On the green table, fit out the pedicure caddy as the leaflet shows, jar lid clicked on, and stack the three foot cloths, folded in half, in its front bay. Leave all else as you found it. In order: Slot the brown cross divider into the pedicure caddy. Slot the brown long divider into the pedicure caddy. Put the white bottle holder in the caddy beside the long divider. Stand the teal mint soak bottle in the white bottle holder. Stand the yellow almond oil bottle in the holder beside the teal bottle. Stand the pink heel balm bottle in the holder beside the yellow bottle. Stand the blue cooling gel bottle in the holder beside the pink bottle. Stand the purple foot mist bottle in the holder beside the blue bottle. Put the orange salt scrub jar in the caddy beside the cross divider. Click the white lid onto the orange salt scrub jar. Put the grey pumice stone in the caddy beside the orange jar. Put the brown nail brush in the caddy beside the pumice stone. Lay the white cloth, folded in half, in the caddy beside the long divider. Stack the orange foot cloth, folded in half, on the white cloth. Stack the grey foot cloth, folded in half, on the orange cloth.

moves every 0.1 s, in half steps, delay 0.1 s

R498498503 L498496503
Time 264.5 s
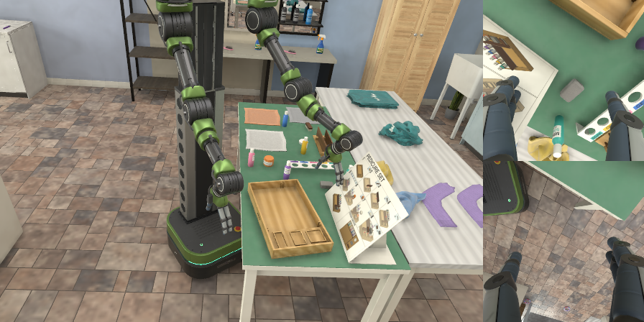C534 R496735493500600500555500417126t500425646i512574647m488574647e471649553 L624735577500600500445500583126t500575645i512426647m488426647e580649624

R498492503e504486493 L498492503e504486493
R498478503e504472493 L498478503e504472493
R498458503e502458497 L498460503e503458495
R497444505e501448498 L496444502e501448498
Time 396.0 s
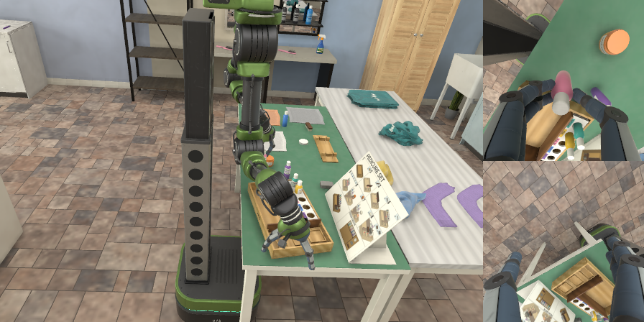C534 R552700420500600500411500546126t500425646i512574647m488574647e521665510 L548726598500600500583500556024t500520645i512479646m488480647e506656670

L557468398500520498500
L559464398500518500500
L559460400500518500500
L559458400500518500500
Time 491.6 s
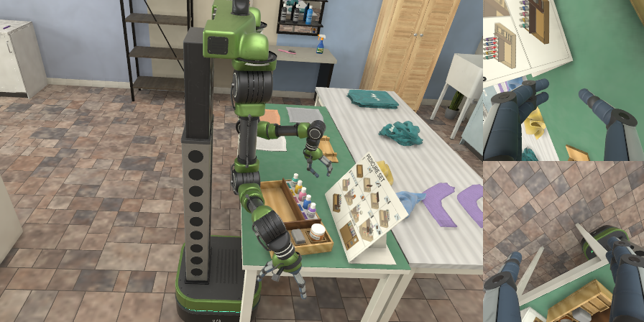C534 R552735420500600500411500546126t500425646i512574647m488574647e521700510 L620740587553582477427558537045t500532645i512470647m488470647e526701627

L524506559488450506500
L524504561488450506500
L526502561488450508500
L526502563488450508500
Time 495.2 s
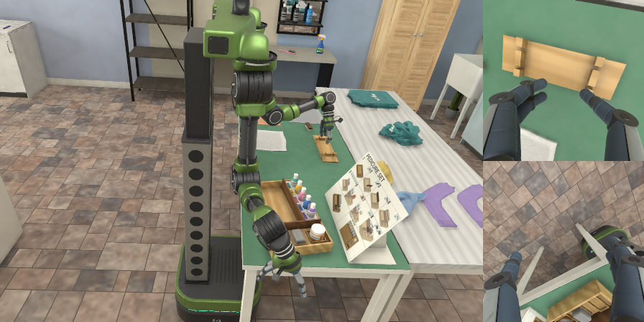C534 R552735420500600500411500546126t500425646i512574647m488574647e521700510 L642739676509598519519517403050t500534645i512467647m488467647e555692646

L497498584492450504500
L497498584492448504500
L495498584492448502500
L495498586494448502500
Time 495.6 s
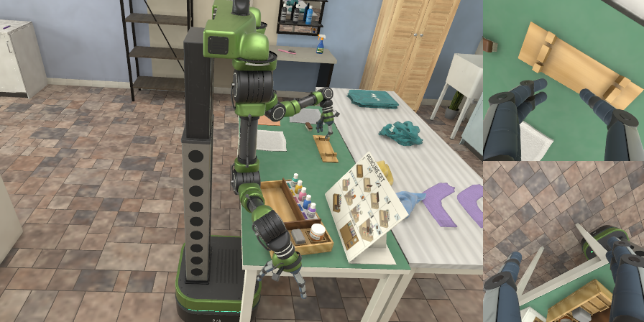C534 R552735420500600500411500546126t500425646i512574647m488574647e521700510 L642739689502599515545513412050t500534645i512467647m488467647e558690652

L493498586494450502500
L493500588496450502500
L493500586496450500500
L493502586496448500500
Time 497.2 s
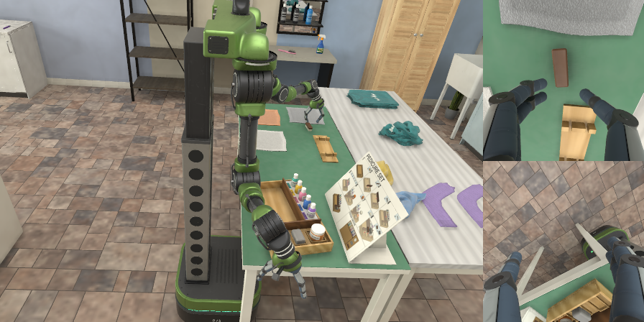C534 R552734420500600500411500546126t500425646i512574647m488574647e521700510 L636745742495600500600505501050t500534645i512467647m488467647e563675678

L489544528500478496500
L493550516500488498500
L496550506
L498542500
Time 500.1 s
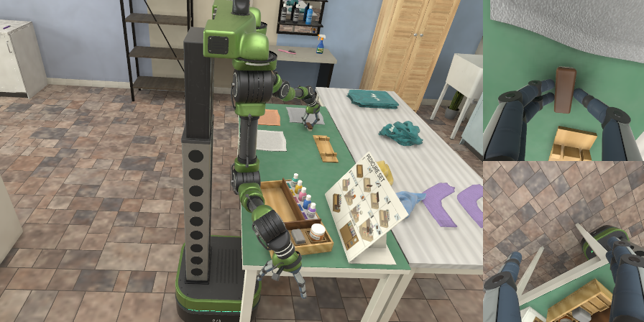C534 R552734420500600500411500546126t500425646i512574647m488574647e521700510 L634756746497600500599503515027t500523645i512479647m488480647e564671682

Lt500501500i500505500m500501499
Lt500498499i500502499m500503498
Lt500493498i500504498m500506498
Lt500488496i500506497m500509497
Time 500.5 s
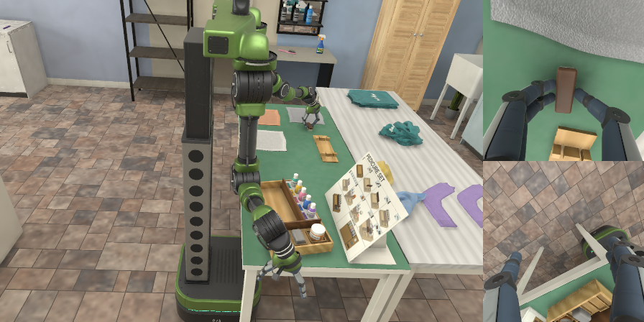C534 R552734420500600500411500546126t500425646i512574647m488574647e521700510 L634756746497600500599503515025t500524645i512481647m488482646e564671682

Lt500488496i500507498
hold
L498488498t500490497i500507498m500509498
L498472498
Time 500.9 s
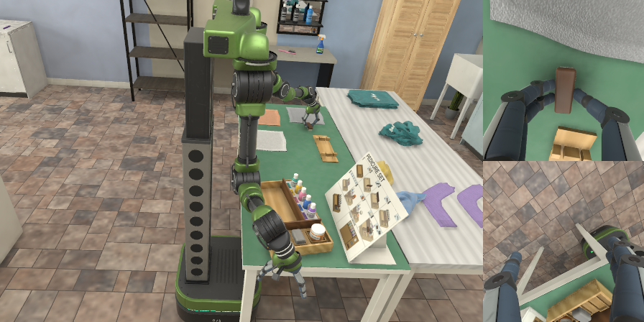C534 R552734420500600500411500546126t500425646i512574647m488574647e521700510 L634756746497600500599503515023t500522645i512481646m488482646e564671682

L502454492500504500500
L507438480498510500500
L516434455498522500500
L526436429496532502500
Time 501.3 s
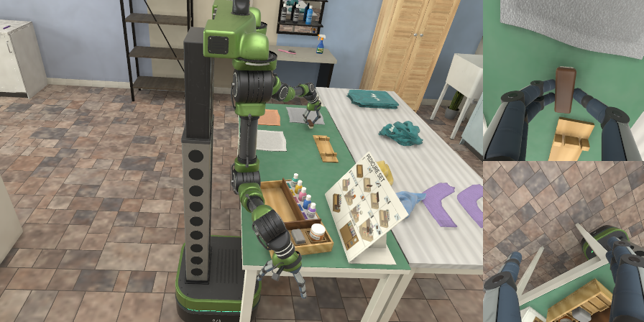C534 R552734420500600500411500546126t500425646i512574647m488574647e521700510 L635749745497600500599503511023t500522645i512481646m488482647e563674680

L531444407496542502500
L532452391496548502500
L528462381496550502500
L526470373496548502500
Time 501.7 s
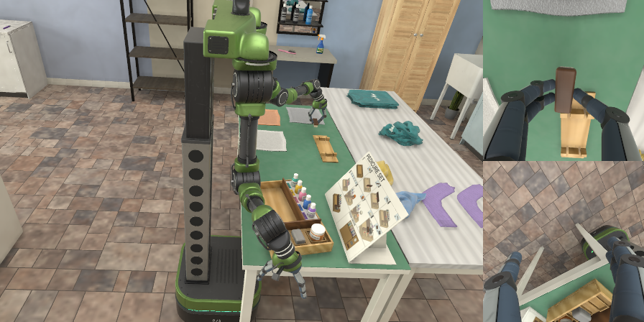C534 R552734420500600500411500546126t500425646i512574647m488574647e521700510 L640741730496600499599504489023t500522645i512481646m488482647e563678674

L521478369496548502500
L518484369496546502500
L513488367496546502500
L511492368496546502500
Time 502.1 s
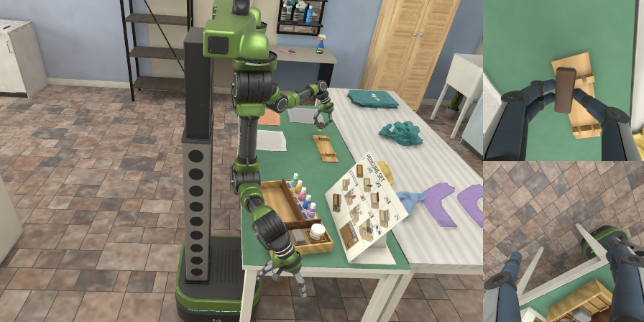C534 R552734420500600500411500546126t500425646i512574647m488574647e521700510 L643737710495600499593505463023t500522645i512481646m488482647e562683665

L507494368496544502500
L503494368496544502500
L499494368496544502500
L497492368496544502500
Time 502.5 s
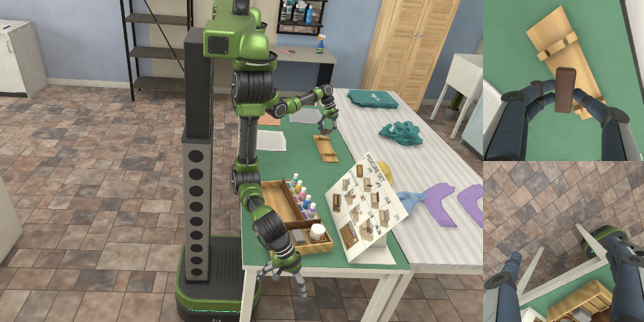C534 R552734420500600500411500546126t500425646i512574647m488574647e521700510 L645736689493600499581505441023t500522645i512481646m488482647e561687656

L493490368496542500500
L491488368496542500500
L487486368496542500500
L485484368496542500500
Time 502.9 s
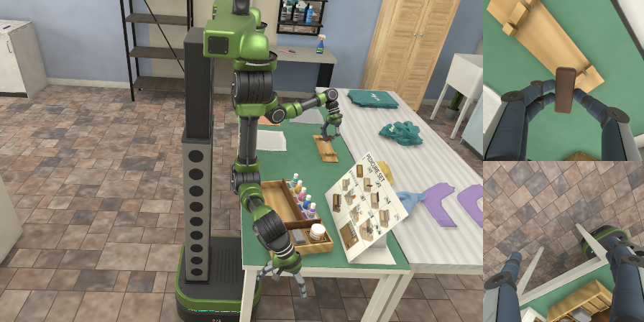C534 R552735420500600500411500546126t500425646i512574647m488574647e521700510 L644735667493600500565504424023t500522645i512481646m488482647e559690648

L482482371498542500500
L480480371498542500500
L478480371496542500500
L474478371496542500500
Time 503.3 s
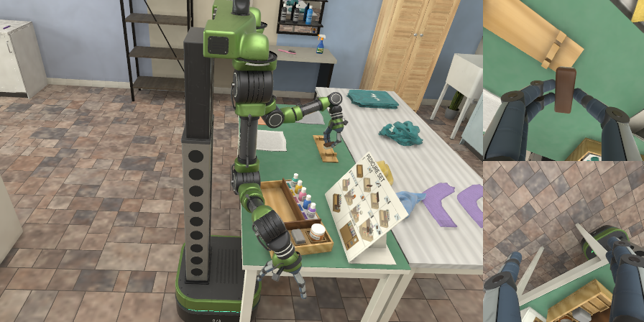C534 R552735420500600500411500546126t500425646i512574647m488574647e521700510 L642733649493600501548504412023t500522645i512481646m488482647e556693641

L472478373496542502500
L470478373498542500500
L468478375498542500500
L466478375496542500500
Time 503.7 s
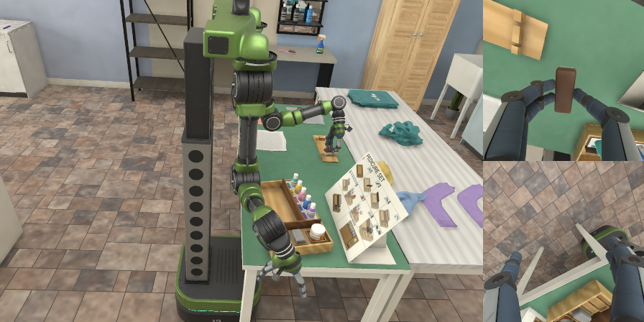C534 R552735420500600500411500546126t500425646i512574647m488574647e521700510 L638729626493600501523503403023t500522645i512481646m488482647e555694635

L464476375496542500500
L464476375496540500500
L462476375496540500500
L460478375496540500500
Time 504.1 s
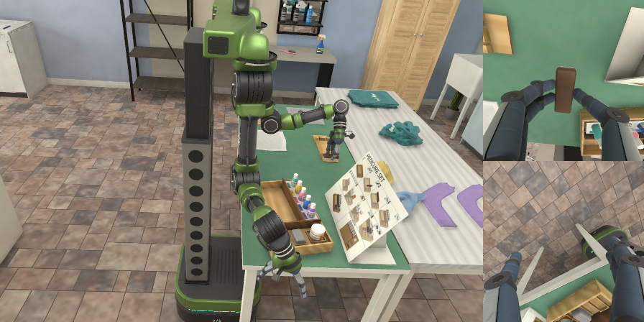C534 R552735420500600500411500546126t500425646i512574647m488574647e521700510 L632725605493600502500502400023t500522645i512481646m488482647e554694629

L458478377496540500500
L456478377498538500500
L454480378498538500500
L452480378496538500500
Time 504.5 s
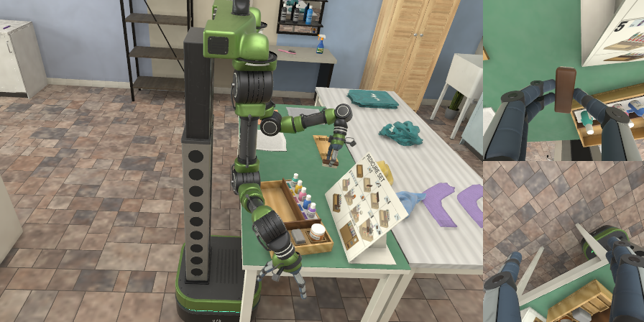C534 R552735420500600500411500546126t500425646i512574647m488574647e521700510 L626722585494600502479501402023t500522645i512481646m488482647e554694622

L450482380496538500500
L448482380496536500500
L446484382496536500500
L444486382496536500500
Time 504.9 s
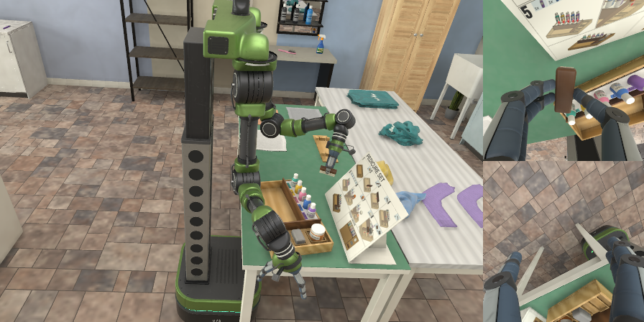C534 R552735420500600500411500546126t500425646i512574647m488574647e521700510 L618719566494600502459500409023t500522645i512481646m488482647e555693615

L442488384496536500500
L438488384498536500500
L434490386498536500500
L434492386498536500500
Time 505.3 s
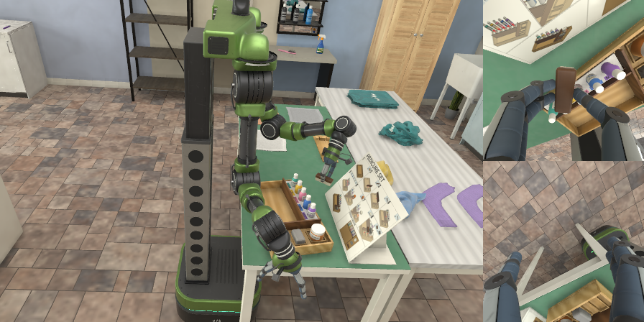C534 R552735420500600500411500546126t500425646i512574647m488574647e521700510 L609718546495600502441499419023t500522645i512481646m488482647e555691607

L430496388498536500500
L430496388498534500500
L426500390498534500500i500508497m500510496
L424504391498536498500
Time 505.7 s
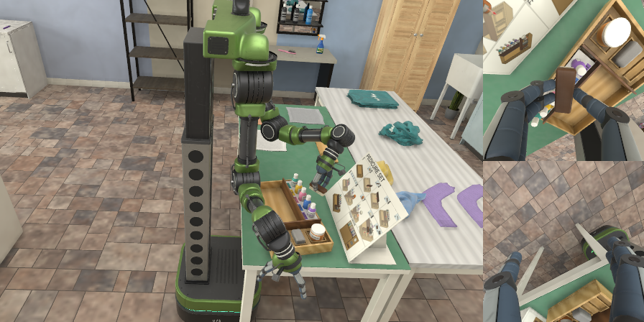C534 R552735420500600500411500546126t500425646i512574647m488574647e521700511 L599717528495600503427499432023t500522645i512481646m488482647e555687597

L422510395496536498500
L418514397496536498500
L417520401496534498500
L413528405498534496500
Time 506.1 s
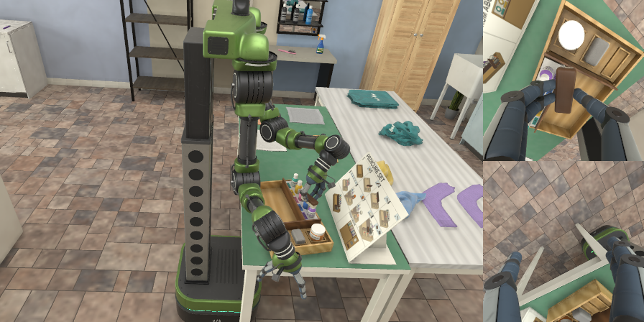C534 R552735420500600500411500546126t500425646i512574647m488574647e521700511 L587719511497600503415499448023t500522645i512481646m488482647e553683587

L413536411498534496500
L413542417496532496500
L417548427496530496500
L422552439496528494500
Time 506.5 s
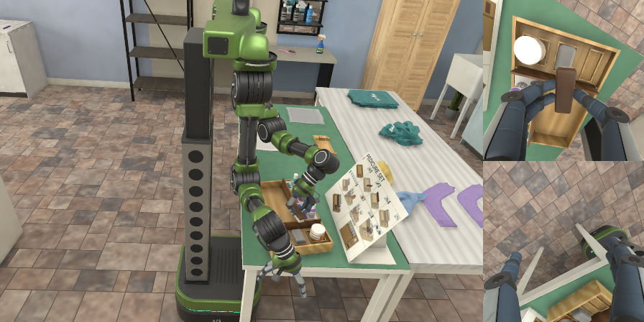C534 R552735420500600500411500546126t500425646i512574647m488574647e521700511 L573725496499600502406500465023t500522645i512481646m488482647e549679578

L430554450496526494500
L437554462496522494500
L451554474496516496500
L467554485498510498500
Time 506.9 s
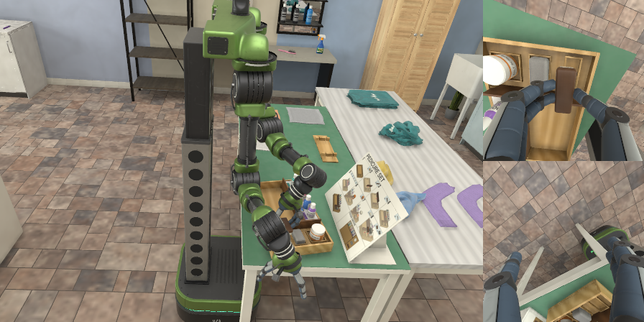C534 R552735420500600500411500546126t500425646i512574647m488574647e521700511 L562734488502600501403502478023t500522645i512481646m488482647e545676571

L482552495
L490546498
L496534502
L498518502
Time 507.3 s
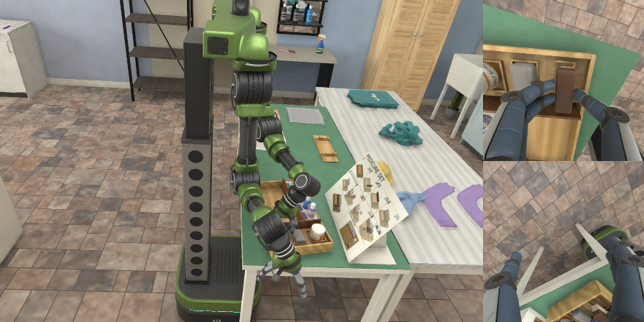C534 R552735420500600500411500546126t500425646i512574647m488574647e521700511 L560742486503600500402503481023t500522645i512481646m488482647e544674569

hold
L498500502
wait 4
L498498504
hold
hold
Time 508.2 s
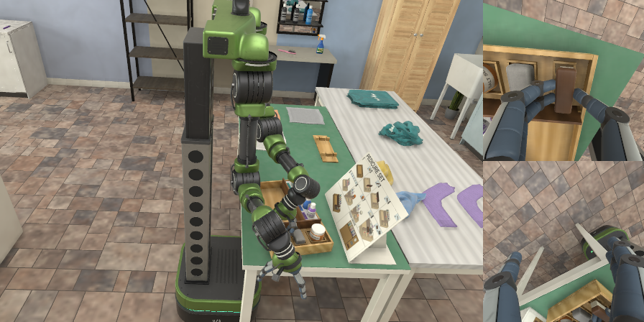C534 R552735420500600500411500546126t500425646i512574647m488574647e521700511 L560744486503600500402503481023t500522645i512481646m488482647e544674569

hold
L500500504
L500502504
L502504504
L502506504
L502506504
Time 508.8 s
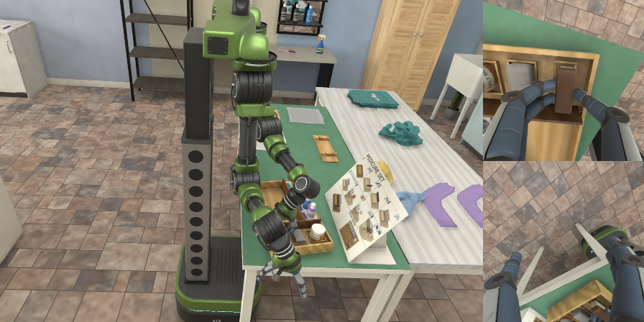C534 R552735420500600500411500546126t500425646i512574647m488574647e521700511 L560745487503600500402503481023t500522645i512481646m488482647e544674569

L500508504
L498508502
L498510502
L498510502
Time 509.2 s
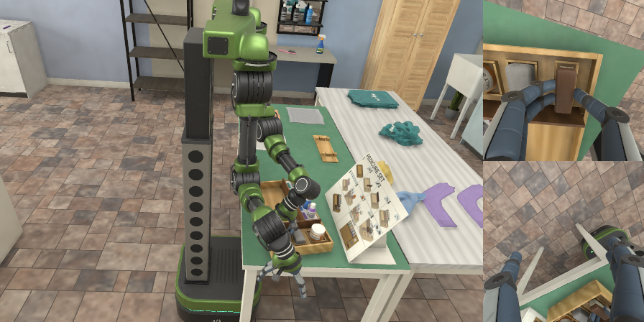C534 R552735420500600500411500546126t500425646i512574647m488574647e521700511 L560746487503600500402503481023t500522645i512481646m488482647e544674569

L498508502
L498506502
hold
hold
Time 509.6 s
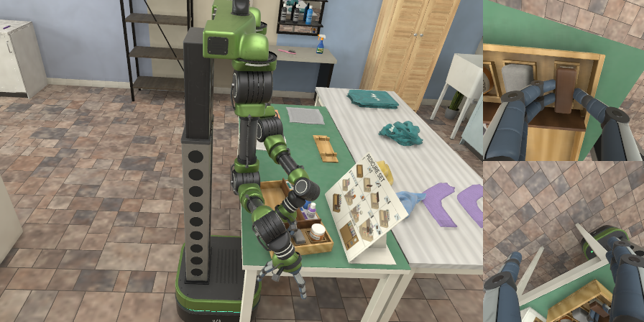C534 R552735420500600500411500546126t500425646i512574647m488574647e521700511 L560748487503600500402503481023t500522645i512481646m488482647e544674569

hold
Lt500493498i500506498m500507498
Lt500498499i500502499m500502499
Lt500501500i500499500m500499500
Lt500502500i500498500m500498500
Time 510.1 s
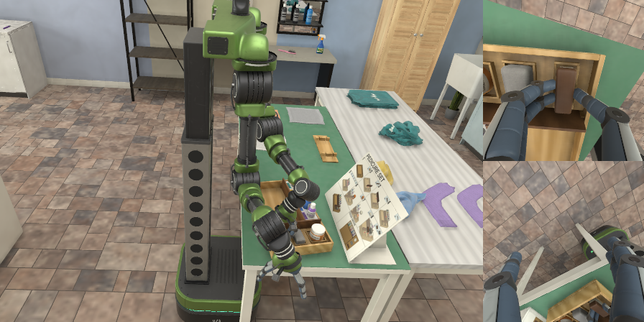C534 R552735420500600500411500546126t500425646i512574647m488574647e521700511 L560748487503600500402503481024t500522645i512481646m488482646e544673569

Lt500503500i500497500m500497500
Lt500504500i500496500m500496500
Li500496500
Lt500501500i500496500m500495500
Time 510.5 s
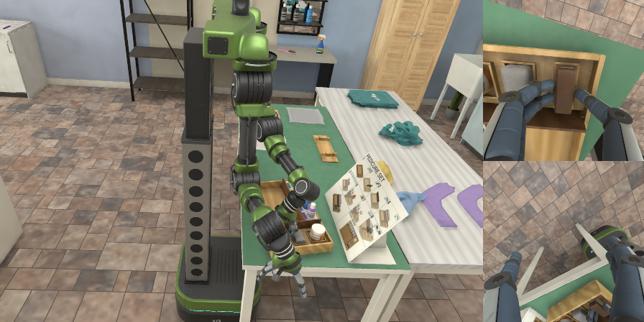C534 R552735420500600500411500546126t500425646i512574647m488574647e521700511 L560748487503600500402503481031t500526645i512478646m488478647e544673569

Li500497500m500496500
hold
Lt500500501
hold
Li500499500
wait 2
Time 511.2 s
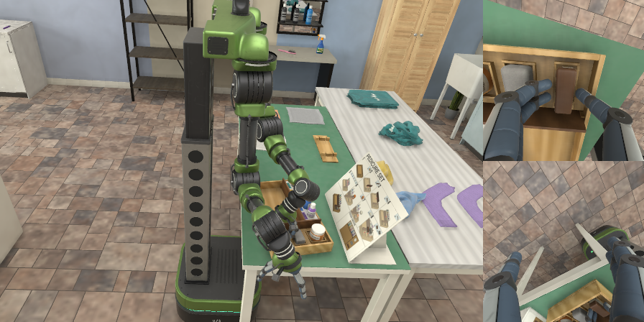C534 R552735420500600500411500546126t500425646i512574647m488574647e521700511 L560748487503600500402503481036t500527646i512474646m488474647e544673569

L498484502
L498468502
L498450502
L498438504
L498432504
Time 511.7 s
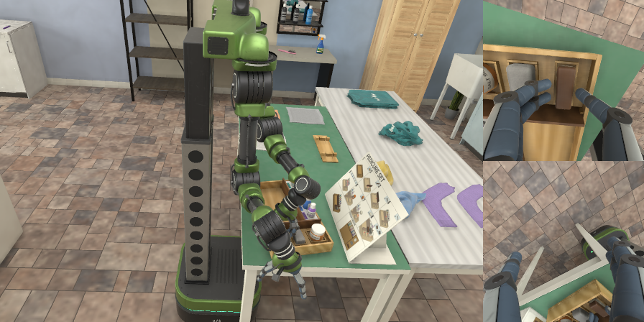C534 R552735420500600500411500546126t500425646i512574647m488574647e521700511 L560744487503600500402503481037t500527646i512473646m488474647e544674570

L498432504
L498436502
L498446502
L498462502
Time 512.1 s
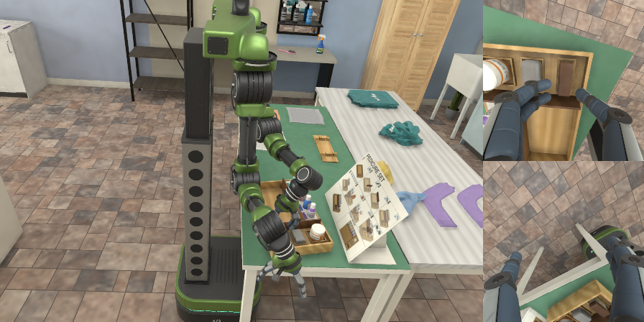C534 R552735420500600500411500546126t500425646i512574647m488574647e521700511 L560734487503600500402503481037t500527646i512473646m488474647e543676571

hold
hold
hold
hold
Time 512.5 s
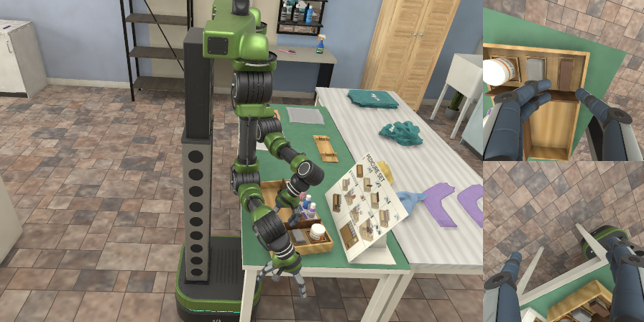C534 R552735420500600500411500546126t500425646i512574647m488574647e521700511 L560729487503600500402503481037t500527646i512473646m488474647e544675571

hold
B498504500
B495510500
B491517499
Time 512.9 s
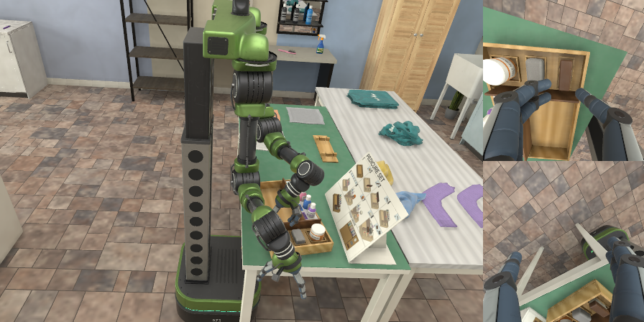C534 R552735421500600500411500546126t500425646i512574647m488574647e521700511 L560729487503600500402503481037t500527646i512473646m488474647e543675571

B488524499
L494496506 B485531499
B481537498
B478542498
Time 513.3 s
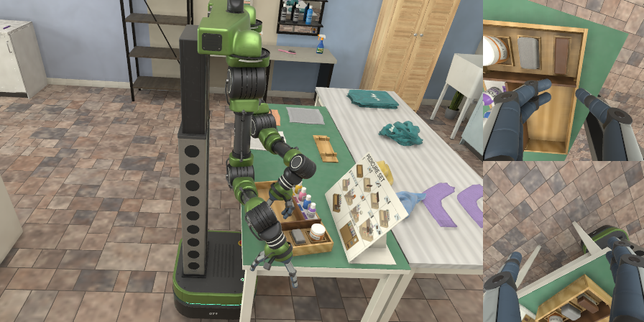C534 R545735432500600500412500547126t500425646i512574647m488574647e516701521 L554729499503600500402503481037t500527646i512473646m488474647e538676581

B476547498
B474552498
B472556498
B470560498
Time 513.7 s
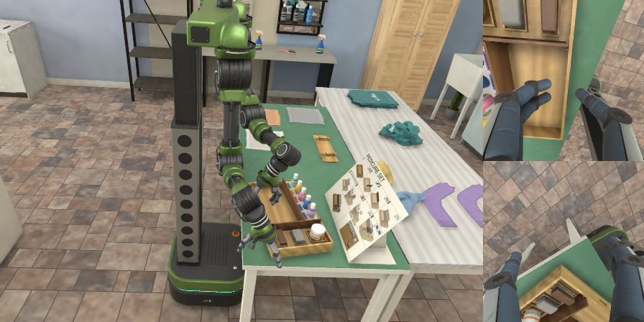C534 R534735452500600500412500547126t500425646i512574647m488574647e505700541 L543729519503600500402503482037t500527646i512473646m488474647e528675600

B468562497
B468564497
B468564497
B467564497
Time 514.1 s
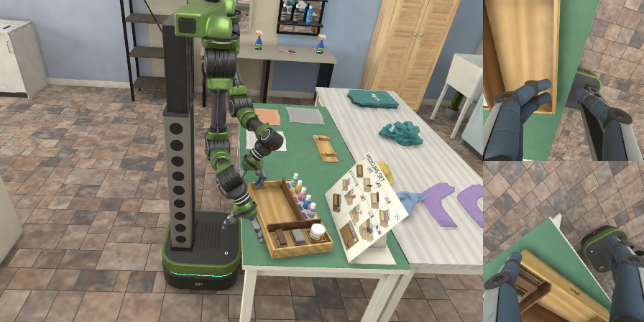C534 R519735480500600500412500548126t500425646i512574647m488574647e492700567 L528729546503600500402503483037t500527646i512473646m488474647e515675627

B467564498
B469562498
B470560498
B471557497
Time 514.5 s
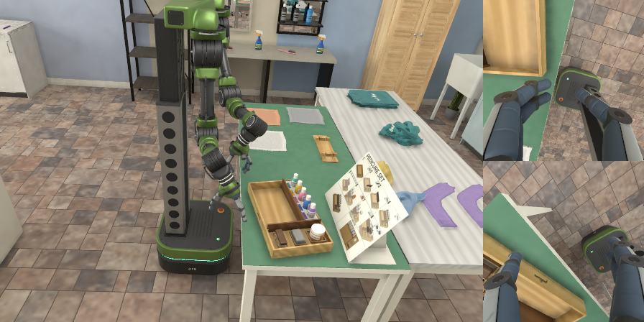C534 R504734506500600500413500549126t500425646i512574647m488574647e478700594 L514729573503600500401503483037t500527646i512473646m488474647e501675654

B473553498
B475548498
B478544498
B481538498
